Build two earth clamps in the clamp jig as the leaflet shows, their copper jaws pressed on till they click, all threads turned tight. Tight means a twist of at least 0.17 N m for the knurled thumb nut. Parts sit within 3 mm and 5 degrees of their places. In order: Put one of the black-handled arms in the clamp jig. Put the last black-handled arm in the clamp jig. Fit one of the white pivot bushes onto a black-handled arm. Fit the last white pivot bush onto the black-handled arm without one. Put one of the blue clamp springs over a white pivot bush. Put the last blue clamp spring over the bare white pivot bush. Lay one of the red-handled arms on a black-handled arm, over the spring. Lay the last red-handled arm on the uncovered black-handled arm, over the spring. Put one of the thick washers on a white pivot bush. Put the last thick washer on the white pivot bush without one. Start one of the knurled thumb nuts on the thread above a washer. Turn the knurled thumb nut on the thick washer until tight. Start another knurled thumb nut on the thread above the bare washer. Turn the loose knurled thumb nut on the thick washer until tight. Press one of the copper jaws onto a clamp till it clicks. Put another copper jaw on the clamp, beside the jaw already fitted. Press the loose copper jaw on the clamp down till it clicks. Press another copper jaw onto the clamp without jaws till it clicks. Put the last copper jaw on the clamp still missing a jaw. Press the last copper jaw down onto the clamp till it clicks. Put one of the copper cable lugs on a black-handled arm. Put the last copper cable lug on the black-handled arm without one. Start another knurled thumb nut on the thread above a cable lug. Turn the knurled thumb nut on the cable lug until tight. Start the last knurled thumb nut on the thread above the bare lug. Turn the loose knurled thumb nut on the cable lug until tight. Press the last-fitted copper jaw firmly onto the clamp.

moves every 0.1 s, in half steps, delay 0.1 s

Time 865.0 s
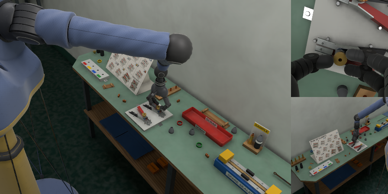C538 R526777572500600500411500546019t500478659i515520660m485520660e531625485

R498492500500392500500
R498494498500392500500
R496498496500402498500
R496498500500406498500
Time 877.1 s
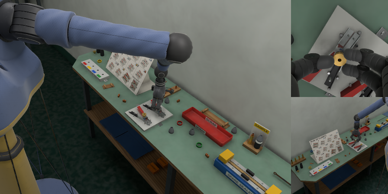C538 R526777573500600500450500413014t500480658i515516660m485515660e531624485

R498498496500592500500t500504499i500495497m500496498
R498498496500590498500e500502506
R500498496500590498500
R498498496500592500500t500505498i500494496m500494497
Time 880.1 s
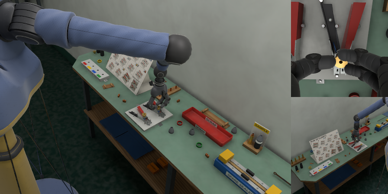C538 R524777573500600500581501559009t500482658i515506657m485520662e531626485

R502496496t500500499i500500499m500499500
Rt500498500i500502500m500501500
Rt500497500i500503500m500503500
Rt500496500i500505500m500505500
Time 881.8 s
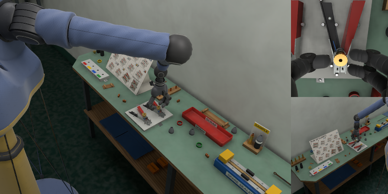C538 R525775572500600500581500558030t500473659i515526660m485526660e531624484

R492440500500492500500
R482440507500472500500
R470450511500450500500t500503500i500496500m500496500
R461470517500432500500t500504500i500495500m500495500
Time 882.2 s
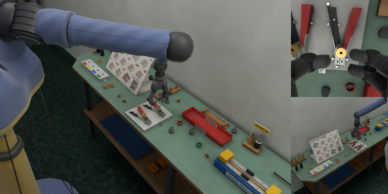C538 R522764573500600500571500570030t500473659i515526660m485526660e531620481

R455490522500422500500t500504500m500495500
R453498522500418500500t500503500i500495500m500495500
R453498522500416500500t500503500i500495500m500495500e501516528
R451496520500414500500t500503500m500496500e501512528
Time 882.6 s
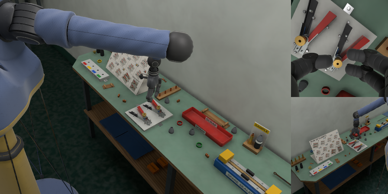C538 R513762578500600500520500598020t500478659i515520660m485520660e531623485

R447494522500408500500t500504500
R449496520498412500500t500501499m500498499
R451498520498414500500t500505497i500495498m500495498
R451498522500414502500t500501499i500499500m500499500
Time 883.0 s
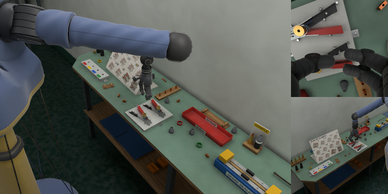C538 R502761583500600500454500589014t500481658i515517660m485517660e531627491

R453498520500416502500t500504498i500497499m500497499
R453496522500416500500t500499501i500502501m500502501
R451496522500414500500e497516536
R451496520500414500500e497512534
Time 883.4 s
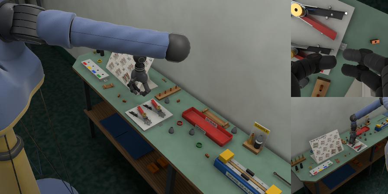C538 R493761587499600500413499549008t500484657i515514659m485514659e531630496

R451498522500414500500t500499501
R451498520500414500500
R451498520500414500500
R453496520500414500500
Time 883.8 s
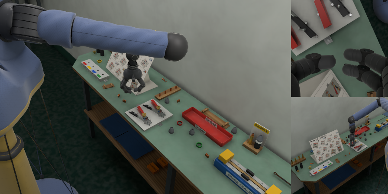C538 R483761592499600500401499484012t500482658i515516660m485516660e530634504

R451498522500416500500
R455504520500420500500e493514538
R458512515500426500500e493512536
R466518513500438500500
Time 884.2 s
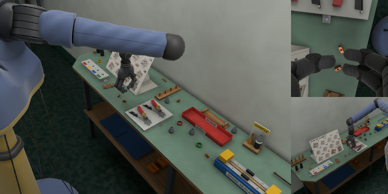C538 R472763597500600499436499423012t500482658i515516660m485516660e528638515

R474520509500452500500
R482516505500468500500
R488510502502480500500
R494504500
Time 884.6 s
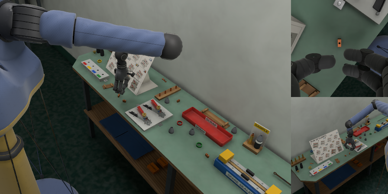C538 R467767599500600499464499407012t500482658i515516660m485516660e526641519

R496500498500498500500
hold
R498496500
hold
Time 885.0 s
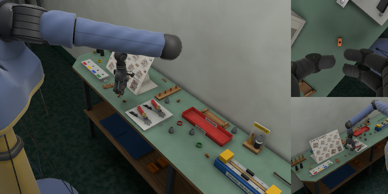C538 R467768599500600499467499406012t500482658i515516660m485516660e526642519

hold
R500504498
R504514496
R508528494
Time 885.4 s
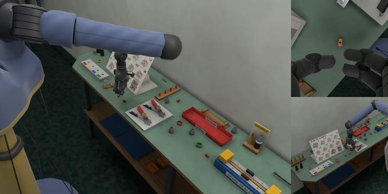C538 R467769599500600499466499406012t500482658i515516660m485516660e526642519

R510542492
R508548492502500498500
R506546496
R502536496
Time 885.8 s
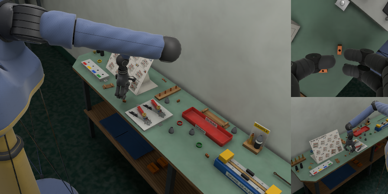C538 R469777598500600500466500406012t500482658i515516660m485516660e526645519

R500524498
R498516498
R498510496
R498504498
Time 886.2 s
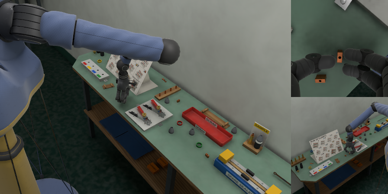C538 R470784598500600500466500406012t500482658i515516660m485516660e525648519

R498502498
hold
hold
R498496500
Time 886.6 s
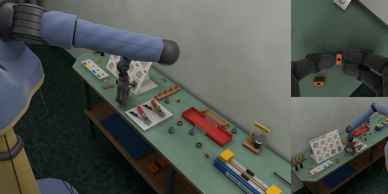C538 R470785598500600500466500406012t500482658i515516660m485516660e525648519

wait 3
Rt500505500i500495500m500495500
hold
Rt500505500m500495500
Rt500504500i500495500m500495500
Rt500501500i500495500m500495500
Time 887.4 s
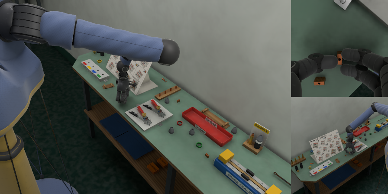C538 R470785598500600500466500406003t500486659i515512660m485512660e525648519

Rt500500499i500499499m500499499
Rt500502498i500498498m500498498
Rt500505496i500498497m500498497
hold
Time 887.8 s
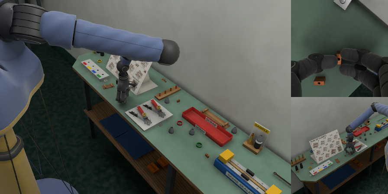C538 R470785598500600500466500406003t500486659i515511660m485511660e525648519

Ri500496498m500496498
Rt500505498
hold
hold
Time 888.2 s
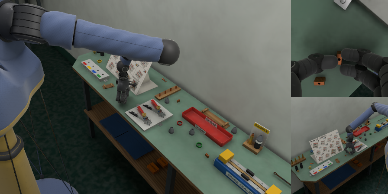C538 R470785598500600500466500406003t500486658i515511660m485511660e525648519

R498488498
R500474498
R502452494
R508438486500504500500
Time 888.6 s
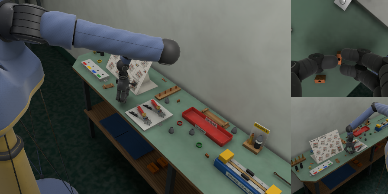C538 R470782598501600500466501406003t500486659i515511660m485511660e526646517

R521436467500510500500
R540440447500516500500
R558444428500522502500
R567448414500528502500
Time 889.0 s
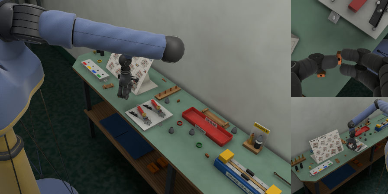C538 R476770591501600501460501409003t500486659i515511660m485511660e529638508

R575460405500530500500
R577474401498530500500
R579492399498532500500
R579508399500532502500
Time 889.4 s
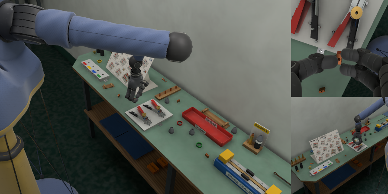C538 R492762571500600500440501420003t500486659i515511660m485511660e531622485

R571522410500528502500
R558532426500522500500
R540544449500516498500
R523550469502510500500
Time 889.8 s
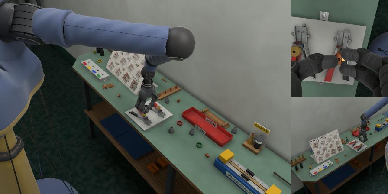C538 R510768550500600500424500435003t500486659i515511660m485511660e530611470

R508542486
R500526494
R498508498500500498500
R496500498
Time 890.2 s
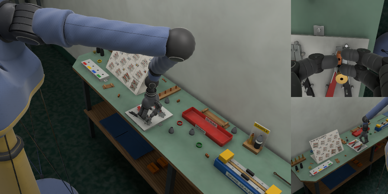C538 R512776547499600501422500438003t500486659i515511660m485511660e530613471

hold
hold
R498496500
hold
R498496500
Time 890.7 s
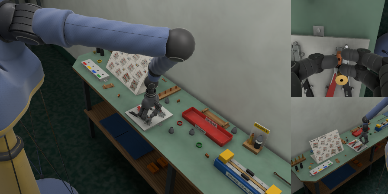C538 R512777547500600501422500438003t500486659i515511660m485511660e530613471

R498496500
R498496500
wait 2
R496500500
R496504498
R496506498
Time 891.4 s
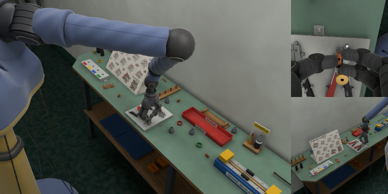C538 R512777548500600501422500438003t500486659i515511660m485511660e530614471

R496504498
R496502498t500506496i500497499
R496500496
hold
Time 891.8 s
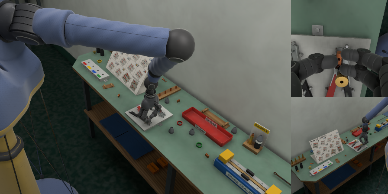C538 R511779548500600501422500438003t500486659i515511660m485511660e530615472

hold
hold
hold
hold
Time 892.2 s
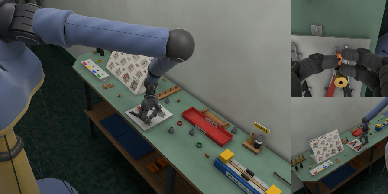C538 R511779547500600501422500438003t500487659i515511660m485511660e530614472

R498498498
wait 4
R498498500500502500500
R498500500
R498502498
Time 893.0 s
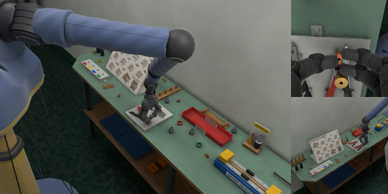C538 R511779547500600500421500438003t500487659i515511660m485511660e530615472

R498506498
R498506498
R498504498
R498502498
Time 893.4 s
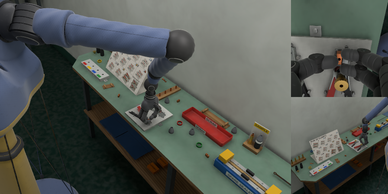C538 R511781547500600500421500438003t500487659i515512660m485511660e530616473

hold
hold
R498502498t500507496i500494497m500494497
R498506498t500514491i500489494m500489494
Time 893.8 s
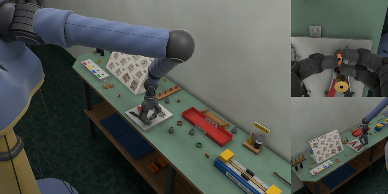C538 R511781547500600501421500438003t500487659i515511660m485511660e530616473

R498510498t500521485i500483489m500483489
R498516498t500522484i500481489m500481489
R498522498m500481488
R498528498i500481489
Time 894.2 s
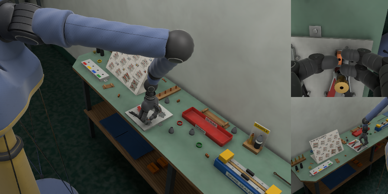C538 R511782547500600501421500439003t500487658i515512660m485512660e530616474

R498530498
R498532498
R498532498
hold
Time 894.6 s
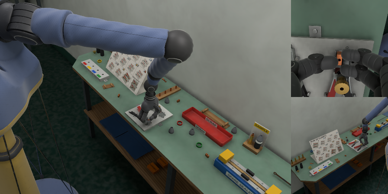C538 R511782547500600501421500439004t500486657i515512658m485512658e530617474

hold
R498526498
R498520498
R498512498
R496502498
R496496498
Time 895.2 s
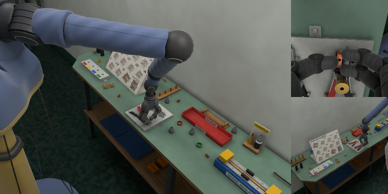C538 R511782547500600501421500438003t500487657i515512659m485512659e530617473

R496494498t500517489i500485492m500485492
R496494498t500506496i500495497m500495497
Rt500499499i500501499m500501499
Rt500497499i500503499m500503499
Rt500497499
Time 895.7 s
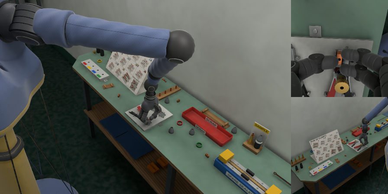C538 R511782547500600500421500438003t500486658i515512660m485512659e530616473

Ri500503500
Rt500498501m500502501
Ri500502501
hold
Rm500501500
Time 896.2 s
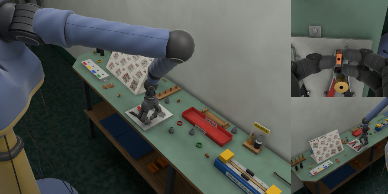C538 R511781547500600500421500438010t500483658i515516660m485515660e530616473

Rm500501500
R498496498
R498488498
R498476498
R500458498
R504444496
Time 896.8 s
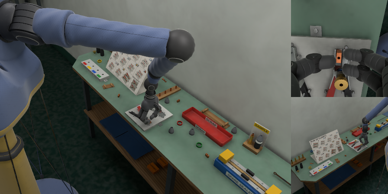C538 R511779547500600500421500438011t500483658i515516660m485516660e530615472

R519442481
R541450465e490464452
R560470452500502500500
R574488441500504500500
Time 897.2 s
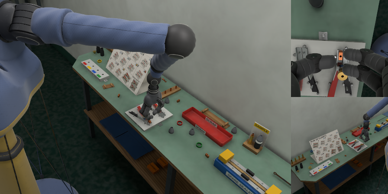C538 R518767542500600501421500439011t500483658i515516660m485516660e528605461

R586498431
R594500429500502500500
R596498427500504500500e491480472
R598496425500504498500
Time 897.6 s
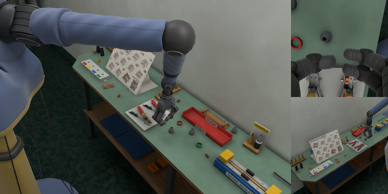C538 R536767529499600500420500440011t500483658i515516660m485516660e526599457

R598496425500504498500
R595498423
R596498425500502498500
R596498427500504498500
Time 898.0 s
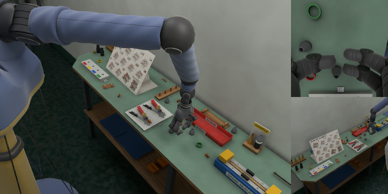C538 R558767513499600500418499442011t500483658i515516660m485516660e524594452

R592498429500504498500e502514502
R582498437
R566496448500502498500
R551496458
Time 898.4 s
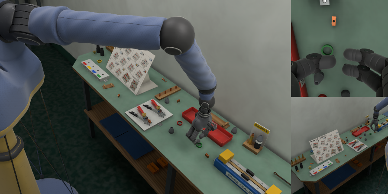C538 R581767496500600500417500444011t500483658i515516660m485516660e524595452

R533498473500502498500
R517498483
R506496494
R500496498
